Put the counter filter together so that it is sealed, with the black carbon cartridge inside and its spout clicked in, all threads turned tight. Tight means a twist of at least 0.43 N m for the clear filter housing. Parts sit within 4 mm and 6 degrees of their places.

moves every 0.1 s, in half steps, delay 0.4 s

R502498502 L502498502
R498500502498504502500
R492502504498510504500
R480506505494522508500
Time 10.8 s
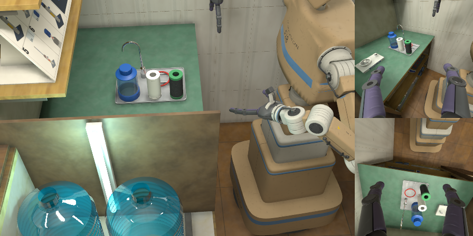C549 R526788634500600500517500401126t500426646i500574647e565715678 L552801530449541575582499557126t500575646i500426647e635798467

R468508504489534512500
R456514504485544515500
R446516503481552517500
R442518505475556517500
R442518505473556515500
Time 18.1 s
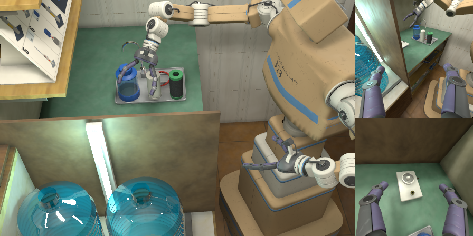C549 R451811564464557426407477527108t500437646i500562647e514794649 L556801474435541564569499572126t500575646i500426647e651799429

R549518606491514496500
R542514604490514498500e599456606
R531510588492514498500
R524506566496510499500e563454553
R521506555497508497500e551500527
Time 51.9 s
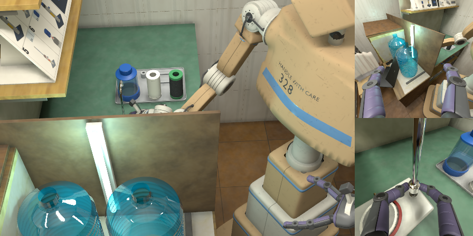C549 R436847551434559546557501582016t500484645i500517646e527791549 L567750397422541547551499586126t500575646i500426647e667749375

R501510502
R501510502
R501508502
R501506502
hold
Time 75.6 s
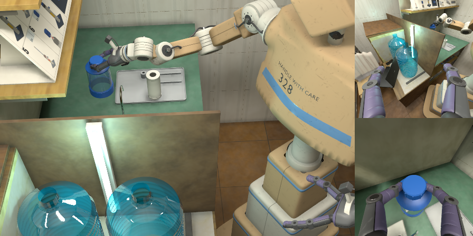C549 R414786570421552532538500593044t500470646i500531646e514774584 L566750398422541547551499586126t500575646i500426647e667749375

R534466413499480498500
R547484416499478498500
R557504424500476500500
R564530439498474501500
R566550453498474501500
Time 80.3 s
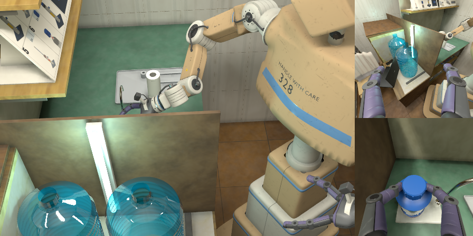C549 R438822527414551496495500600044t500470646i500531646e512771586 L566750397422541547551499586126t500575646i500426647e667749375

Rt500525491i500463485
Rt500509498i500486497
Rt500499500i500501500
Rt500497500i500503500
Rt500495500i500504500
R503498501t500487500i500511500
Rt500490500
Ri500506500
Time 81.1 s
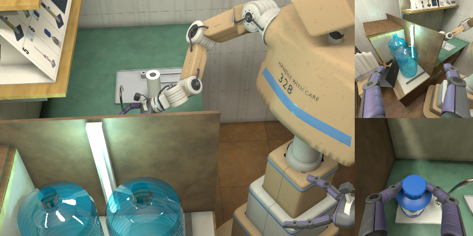C549 R438822527414551496496500600049t500468646i500533647e512771586 L566750398422541547551499586126t500575646i500426647e667749375

hold
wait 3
R501496502500504500500
R501496502499510498500
R502498499498518496500
R502498499499524494500
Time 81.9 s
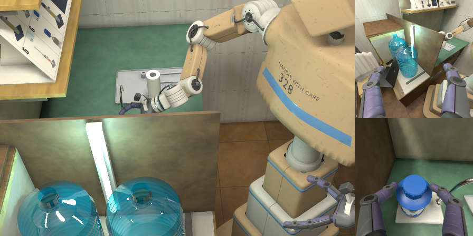C549 R438822527414551496495500600070t500457646i500543647e512771586 L566750397422541547551499586126t500575646i500426647e667749375

R500496500500530491500
R499494498498534487500
R499496498495536485500
R499496498494536483500
R498494501494534478500
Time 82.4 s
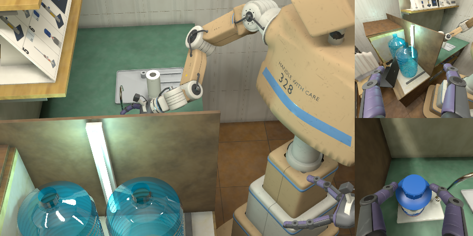C549 R438822527416554508509500600070t500456646i500543647e510775577 L566750397422541547551499586126t500575646i500426647e667749375

R498492501493530475500
R498494501489524472500
R498494501486518471500
R497494504484512470500
R498494505483506468500
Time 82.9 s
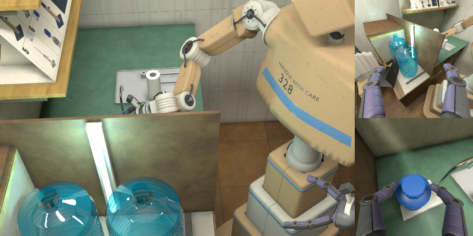C549 R437822527432567528539501592070t500456646i500543647e506776564 L566750397422541547551499586126t500575646i500426647e667749375

R498496505482500466500
R498496505482496466500
R496494506483492468500
R496494506483488468500
R498496505485486469500
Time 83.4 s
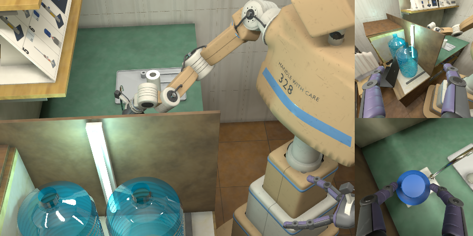C549 R437821527457587524550500587070t500456646i500543647e509780553 L566750397422541547551499586126t500575646i500426647e667749375

R498496505485484469500
R497496504489484472500
R499496503492486477500
R501496502493490486500
R502496504496486491500
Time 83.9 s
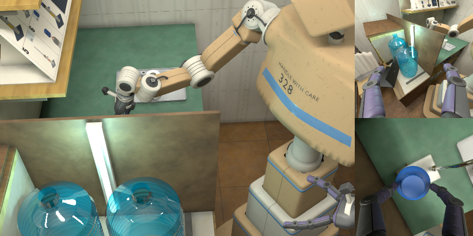C549 R437821528483598508541500591070t500456646i500543647e506777544 L566750397422541547551499586126t500575646i500426647e667749375

R502496504499452494500
R502496504501414497500
R501496502500396500500
R501498502498392501500
R501498502498390501500
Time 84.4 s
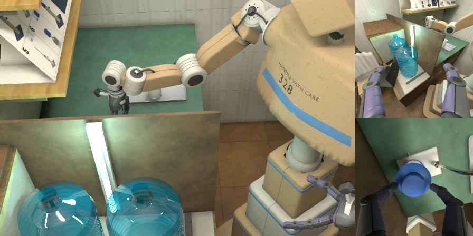C549 R437821527499600500526500597070t500456646i500543647e502772541 L566750397422541547551499586126t500575646i500426647e667750375

R501498502501392502500
R503498501501390502500
R504498503500392500500
R502496504500394500500
R501496502500390500500
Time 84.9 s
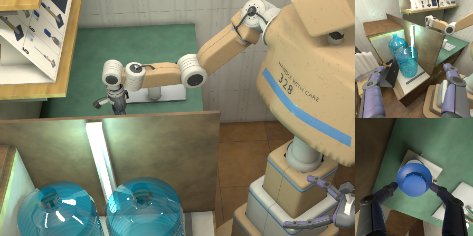C549 R437821528500600500436500577070t500456646i500543647e503773541 L566750397422541547551499586126t500575646i500426647e667750375

R501498502500390500500
R501498502500392500500
R502498504500390500500
R504496503500394500500
R504496503500392500500e479476503
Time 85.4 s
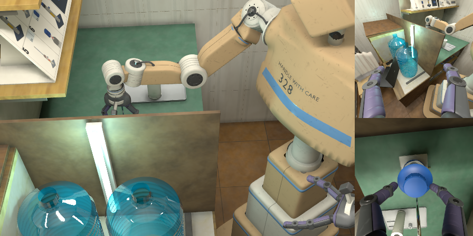C549 R437821527499600500401499489070t500456646i500543647e503773541 L566750397422541547551499586126t500575646i500426647e667750375

R501498502500390500500
R501498502500392500500
R503496501501394497500
R503496501502390499500
R504496503500390500500
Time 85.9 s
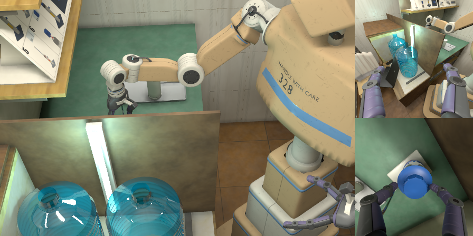C549 R437821528499600500456499410070t500456646i500543647e499769542 L566750397422541547551499586126t500575646i500426647e667750375

R504496503500392500500
R504496503500390500500
R504498503500390500500
R504496503500398500500
R504496503500436500500
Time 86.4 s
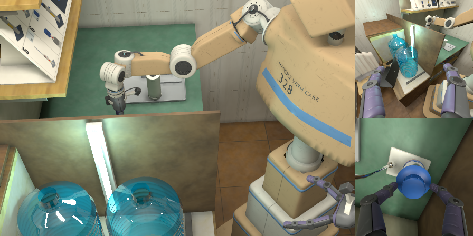C549 R437821527499600500551500414070t500456646i500543647e494761545 L566750397422541547551499586126t500575646i500426647e667750375

R504496503499474498500
hold
hold
Rt500506500i500494500
Rt500512500i500488500
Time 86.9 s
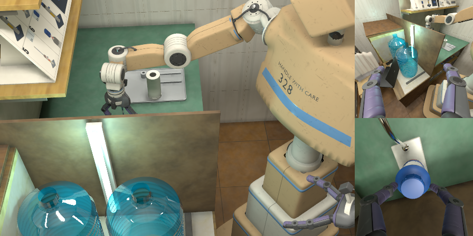C549 R437821528499600500597501475070t500456646i500543647e490756548 L566750397422541547551499586126t500575646i500426647e667750375

Rt500512500i500488500
Rt500512500i500488500
Rt500502500i500497500
Rt500510497i500486496
Rt500521493i500471489
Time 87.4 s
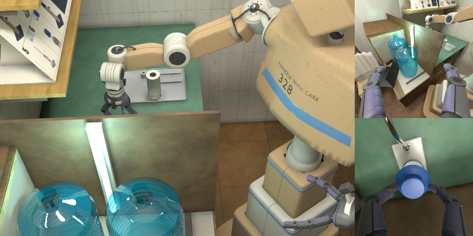C549 R437821528500600500597500476054t500465646i500535647e490755548 L566750397422541547551499586126t500575646i500426647e667750375

Rt500528490i500463484
R504496500500508500500e505508496
R504496500500546500500t500529490i500462484
R504496500500588500500
R504496500500610500500
R504496500500614500500
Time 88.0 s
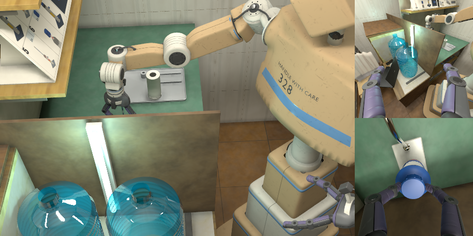C549 R436821528500600500597500475045t500468645i500529646e491756548 L566750398422541547551499586126t500575646i500426647e667750375

R505496502500614500500
R504496503500614500500
R504496503500612500500
R504496503500614500500
R504496505500612500500
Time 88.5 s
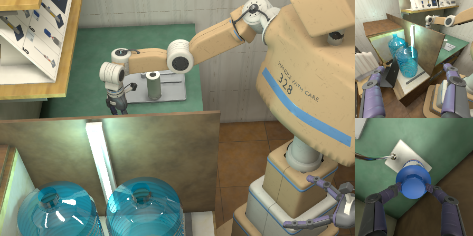C549 R437821527500600500547500412045t500468645i500530646e495763544 L566750397422541547551499586126t500575646i500426647e667750375

R504496505500614500500
R504496505500614500500
R504496505500612500500
R504496505502612499500
R504496505502614499500
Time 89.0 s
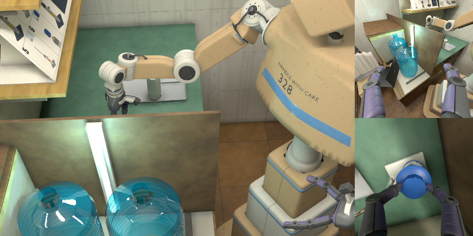C549 R436821527500600499448499415045t500470645i500531646e500770541 L566750397422541547551499586126t500575646i500426647e667750375

R504496505502614499500t500525491i500459483
R504496505502614499500
R505496506500614500500
R507496506500610500500
R507496506501612497500
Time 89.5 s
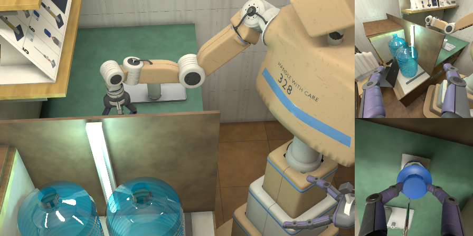C549 R436822527500600499400500500045t500471645i500532646e503773541 L566750397422541547551499586126t500575646i500426647e667750375

R507496506501614497500
R507496506499612498500i500458482
R509496505499612498500
R509496505499616498500
R508498503501614497500
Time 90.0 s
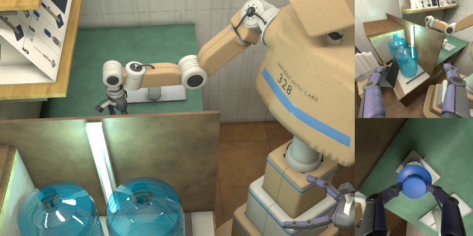C549 R436822527499600499450500586045t500470645i500531646e503773541 L566750397422541547551499586126t500575646i500426647e667750375

R508498503501612497500
R507496501499612498500t500528490i500461483
R507496501500612500500
R509496500502614499500e487476482
R506496499501614497500e485472478
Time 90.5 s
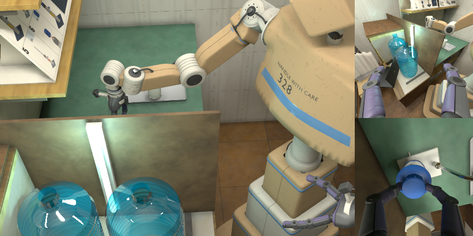C549 R436822528499600499548501588045t500469645i500530646e501770540 L566750398422541547551499586126t500575646i500426647e667750375

R506496499499614498500
R504496500500614500500e480452463
R504496500502606499500
R505496502502566499500
R505496502
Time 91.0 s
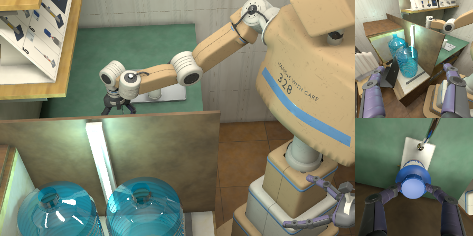C549 R436822528500600499599501515044t500468646i500529646e498766537 L566750398422541547551499586126t500575646i500426647e667750375

hold
hold
Rt500522494i500470490
Rt500508499i500489498
Rt500499500i500501500
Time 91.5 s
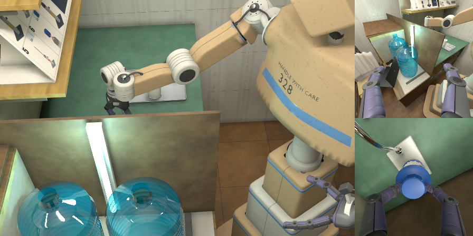C549 R437822528499600499584500446044t500468646i500529646e495759531 L566750397422541547551499586126t500575646i500426647e667750375

Rt500497500i500503500
Rt500496500i500505500
R504496503500500500500t500492500i500511500
Rt500492500i500509500
Rt500497500
R502498504500492500500
R502498504500454500500
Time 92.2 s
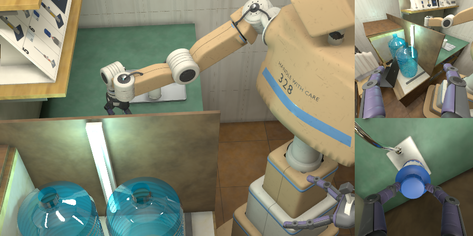C549 R437822527499600500584500447054t500463646i500533646e495758531 L566750397422541547551499586126t500575646i500426647e667750375

R502496504500414500500
R504496503500392500500
R504498503500386500500e514534524
R502498504501386502500
R504498503501388502500
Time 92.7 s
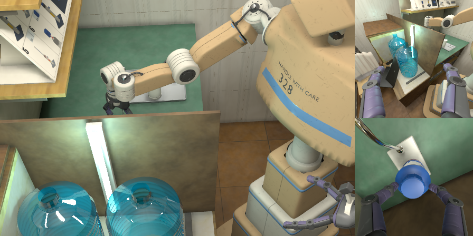C549 R437822527500600500594500465066t500458646i500541646e496760533 L566750397422541547551499586126t500575646i500426647e667750375

R504496503498390501500
R502496504498386501500
R502498504498386501500
R501498502500388500500
R501498502500386500500
